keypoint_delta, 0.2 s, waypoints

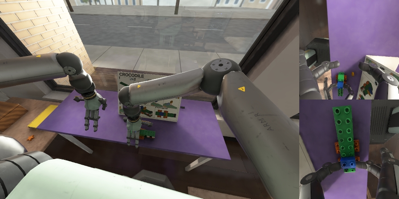R -78 571 266, 0 100 -1, -17 -1 -99, 30, tips 0 -26 127, 23 83 143, 0 22 129, -23 79 145. L -276 479 330, 0 100 0, 15 0 99, 43, tips 0 31 130, 23 -103 129, 0 -29 131, -23 -103 129. Base. Camera 610, 0 74 68, 100 0 0

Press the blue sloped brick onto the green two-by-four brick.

R500496500500501496501501504t500500500i500499500m500499500r500499499 L500500500501500504499500495t500500501i500500500m500500500r500500500 B500500500
